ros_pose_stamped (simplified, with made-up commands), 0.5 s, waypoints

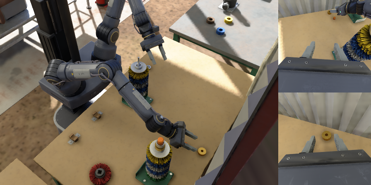R 821 -86 785, 77 36 -53, 42 -91 0, 55. L 469 140 949, 72 -31 -62, -39 -92 0, 55. Base. Camera 971 -731 1894, -37 52 -77, 81 59 0
right_pose: {position: {x: 0.8207, y: -0.0859, z: 0.7846}, orientation: {x: -0.855, y: -0.189, z: -0.472, w: 0.105}}
right_gripper: {position: 0.0548}
left_pose: {position: {x: 0.4688, y: 0.1397, z: 0.9490}, orientation: {x: 0.883, y: -0.180, z: 0.425, w: 0.088}}
left_gripper: {position: 0.0552}
base: {forward: 0.0000, left: 0.0000, turn_left: 0.000}

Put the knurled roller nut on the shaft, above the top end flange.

right_pose: {position: {x: 0.8484, y: -0.0791, z: 0.7644}, orientation: {x: -0.851, y: -0.189, z: -0.479, w: 0.104}}
left_pose: {position: {x: 0.4687, y: 0.1395, z: 0.9491}, orientation: {x: 0.883, y: -0.180, z: 0.424, w: 0.088}}
